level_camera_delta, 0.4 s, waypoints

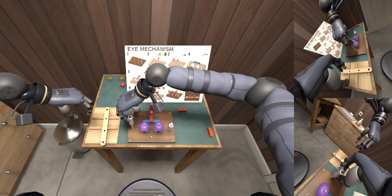R -69 469 266, 0 100 -2, -98 0 -17, 12, tips 15 32 124, 24 58 125, 6 59 125, -10 43 56, -22 42 51. L -251 438 264, 0 100 0, -86 0 -50, 31, tips 15 -24 125, 24 -70 126, 6 -69 126, -10 -40 66, -21 -40 60. Base. Head 0 52. Camera 1472, 0 79 61, 100 0 0

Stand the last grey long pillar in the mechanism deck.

R500505500500500500488t501510497i499494498m500495498r500500500l500500500 L500500500499500500501t499499500r500500500l500500500 B500500500 E500500
